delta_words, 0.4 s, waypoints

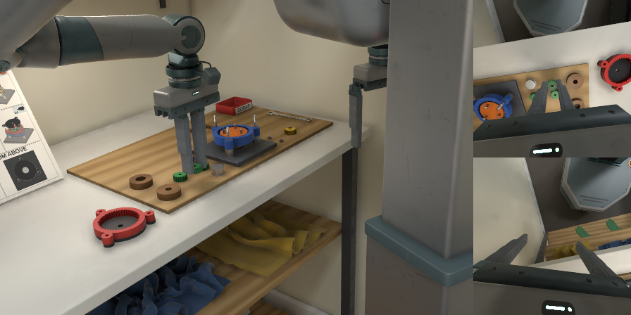R 295 454 1152, 0 100 0, -89 0 -45, 128. L -113 432 1001, 0 100 0, -66 0 -75, 25. Base. Camera 486, -3 39 92, 100 7 0

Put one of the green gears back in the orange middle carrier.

R right 0 tipaway 0 L right 38 up 62 away 87 cw 26 close 5 B500500500
